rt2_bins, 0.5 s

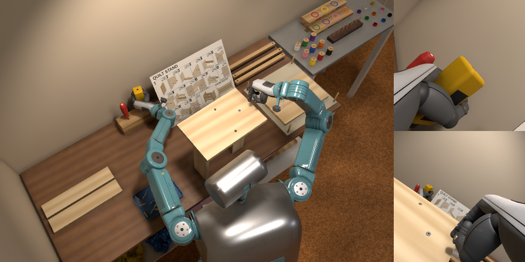R 480 -180 1224, 16 32 -93, 90 33 27, 0, tips 21 44 80, 17 48 125, 6 44 74. L 861 221 1010, 100 -7 5, -8 -100 3, 0, tips 16 -40 119, 21 -51 121, 5 -42 119. Base. Camera -243 285 2397, 48 -16 -86, -34 -94 -2

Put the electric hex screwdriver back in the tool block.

0 128 128 128 128 128 128 255 128 128 128 128 128 128 128 128 128 128 128 114 128 128 128 255 128 128 128 128 128 128 128 128 128 128 128 128
